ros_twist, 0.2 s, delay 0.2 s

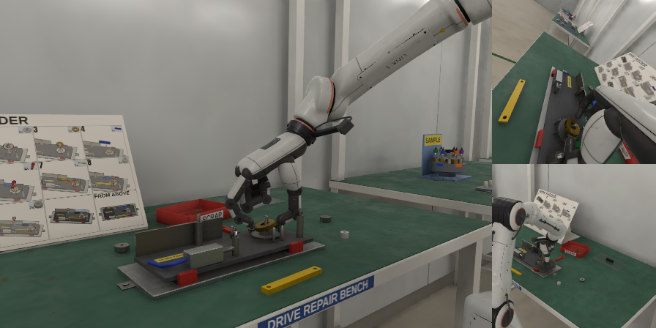R 429 435 43, -1 2 -100, 8 100 2, 28, tips 24 32 155, 24 99 156, 9 64 89, -14 61 79, -31 60 72. Camera -282 726 259, 94 -33 -12, -33 -94 0

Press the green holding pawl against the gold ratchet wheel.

twist: {linear: {x: -0.003, y: -0.001, z: 0.003}, angular: {x: 0.00, y: 0.00, z: 0.00}}
gripper: {position: 0.027}
thumb: {thumb_x: 0.000, thumb_y: 0.000, thumb_z: 0.000}
index: {index_x: 0.000, index_y: 0.000, index_z: 0.000}
middle: {middle_x: 0.000, middle_y: -0.003, middle_z: 0.010}
ring: {ring_x: 0.000, ring_y: -0.003, ring_z: 0.006}
little: {little_x: 0.000, little_y: 0.000, little_z: 0.000}
